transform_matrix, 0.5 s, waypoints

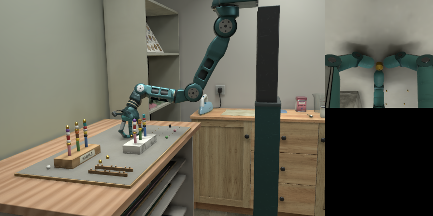R 527 136 10, 0 0 -100, -53 -85 0, 20, tips 0 -18 136, 16 9 136, -16 9 136. Base. Camera -104 1545 405, 31 -94 -16, -95 -31 -3
matrix: 0.850 -0.526 0.005 0.527 -0.526 -0.850 -0.002 0.136 0.005 -0.001 -1.000 0.010; gripper: 0.020; thumb: 0.000 -0.018 0.136; index: 0.016 0.009 0.136; middle: -0.016 0.009 0.136
base: 0.000 0.000 0.000

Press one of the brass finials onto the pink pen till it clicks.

matrix: 0.850 -0.526 0.005 0.527 -0.526 -0.850 -0.002 0.136 0.005 -0.001 -1.000 0.009; gripper: 0.008; thumb: 0.000 -0.013 0.136; index: 0.011 0.007 0.136; middle: -0.010 0.006 0.136
